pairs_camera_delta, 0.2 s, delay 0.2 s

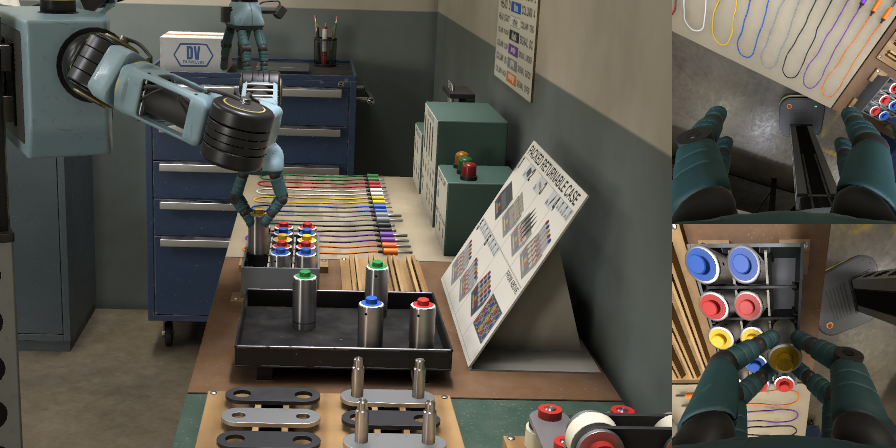R -134 -13 1902, -3 97 26, -100 -3 -3, 10, tips 19 -12 130, 19 14 130, -19 14 131, -19 -13 131. L -188 -320 2228, -3 97 25, 44 24 -86, 112, tips 19 66 131, 19 -66 131, -19 -66 131, -19 66 131. Base. Camera 603, 3 -97 -26

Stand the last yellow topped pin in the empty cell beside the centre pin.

R: position x=-1 y=+41 z=+10 rotation rx=+0.0 ry=+0.0 rz=-0.1 grip=-10 thumb thumb_x=-1 thumb_y=+11 thumb_z=-5 index index_x=+0 index_y=-17 index_z=-8 middle middle_x=+0 middle_y=-19 middle_z=-9 ring ring_x=+0 ring_y=+18 ring_z=-8 | L: position x=+0 y=+0 z=+0 | base forward=+0 left=+0 turn_left=+0.0
